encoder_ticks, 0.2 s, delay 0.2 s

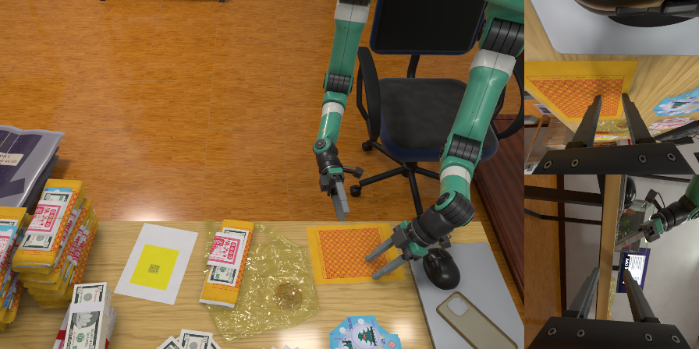R joints -21 2 76 -59 23 146, 430 57 -1, 75 66 0, 0 0 100, 44. L joints 11 38 73 -153 90 129, 532 190 16, 39 -39 -83, 71 70 1, 37. Torso joints 137. Base. Camera 1151 256 998, -54 -35 -76, -56 82 2
1804,2066,2914,1380,2312,3715,44,2173,2479,2881,310,3077,3515,37,137,0,0,2048

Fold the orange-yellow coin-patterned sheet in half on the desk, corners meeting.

1804,2064,2916,1379,2311,3715,44,2139,2358,3092,301,3138,3595,38,137,0,0,2048
